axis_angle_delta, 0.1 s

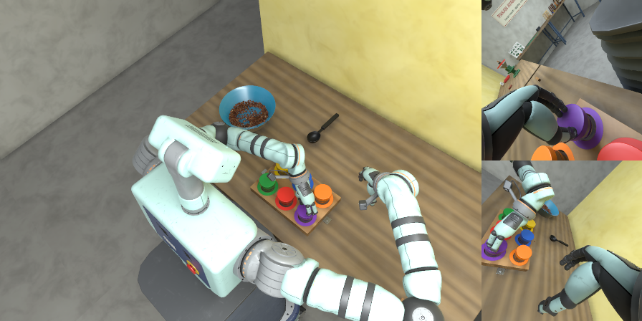R 418 -240 254, -1 0 -100, 57 82 0, 68, tips 13 -1 105, 18 80 105, 3 80 105. L 323 -93 88, 0 1 -100, 26 97 1, 28, tips 12 -19 104, 17 -60 105, 3 -60 105. Base. Camera -123 -466 1292, 30 46 -83, 70 -70 -13

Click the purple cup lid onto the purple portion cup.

right position: 0.0 0.2 0.0; rotation: -0.81 0.54 0.23 0.1; gripper: 6.8; index: 0.0 0.0 0.0; middle: 0.0 0.0 0.0
left position: 0.0 -0.2 -1.5; rotation: -0.85 -0.48 0.23 0.4; gripper: 2.9; thumb: 0.0 0.1 0.0; index: 0.0 0.0 0.0; middle: 0.0 0.0 0.0
base: 0.0 0.0 0.0
